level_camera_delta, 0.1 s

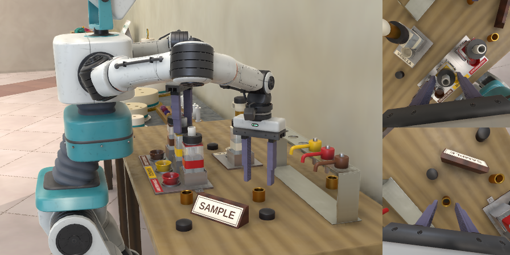R 167 482 1289, 0 100 0, -85 0 53, 56. L -37 399 1544, 0 100 0, -40 0 -92, 69. Base. Camera 1364, -1 25 97, 100 3 0

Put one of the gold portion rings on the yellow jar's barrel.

R499529500500500500500 L504465506500498500500 B500500500
